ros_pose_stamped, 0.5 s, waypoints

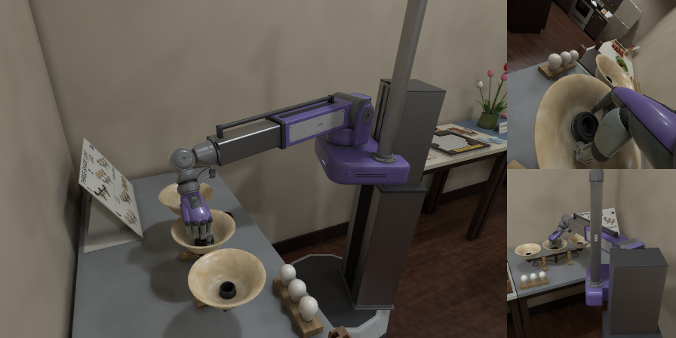R 571 453 145, 0 0 -100, -46 89 0, 36, tips 15 10 122, 15 86 123, 6 36 86, -9 32 78, -18 32 70. Base. Camera 447 1177 726, -2 -90 -44, -100 2 1
pose: {position: {x: 0.5706, y: 0.4530, z: 0.1450}, orientation: {x: -0.235, y: 0.972, z: 0.001, w: 0.002}}
gripper: {position: 0.0358}
thumb: {thumb_x: 0.0150, thumb_y: 0.0101, thumb_z: 0.1222}
index: {index_x: 0.0151, index_y: 0.0855, index_z: 0.1227}
middle: {middle_x: 0.0061, middle_y: 0.0362, middle_z: 0.0862}
ring: {ring_x: -0.0086, ring_y: 0.0315, ring_z: 0.0783}
little: {little_x: -0.0185, little_y: 0.0324, little_z: 0.0704}
base: {forward: 0.0000, left: 0.0000, turn_left: 0.000}

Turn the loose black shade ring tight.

pose: {position: {x: 0.5708, y: 0.4532, z: 0.1456}, orientation: {x: -0.227, y: 0.974, z: 0.000, w: 0.000}}
gripper: {position: 0.0257}
thumb: {thumb_x: 0.0150, thumb_y: 0.0178, thumb_z: 0.1222}
index: {index_x: 0.0152, index_y: 0.0761, index_z: 0.1228}
middle: {middle_x: 0.0059, middle_y: 0.0362, middle_z: 0.0857}
ring: {ring_x: -0.0086, ring_y: 0.0311, ring_z: 0.0775}
little: {little_x: -0.0182, little_y: 0.0326, little_z: 0.0705}
base: {forward: 0.0001, left: 0.0000, turn_left: 0.000}
